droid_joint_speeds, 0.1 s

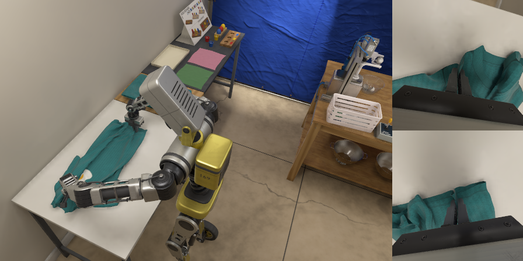R joints 79 29 -121 49 -72 56 -72, 550 -293 15, 0 0 -100, -100 1 0, 4. L joints 81 31 -123 59 -76 54 115, 532 278 15, 1 0 -100, 100 -1 1, 5. Torso joints 485. Base. Camera -274 738 1385, 25 -64 -73, -91 -41 4

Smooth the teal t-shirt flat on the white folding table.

[0.12, 0.08, -0.02, 0.18, -0.04, 0.03, 0.09, 1.00, 0.10, 0.04, 0.00, 0.10, -0.01, 0.06, 0.05, 1.00, 0.001, 0.000, 0.000, 0.00]
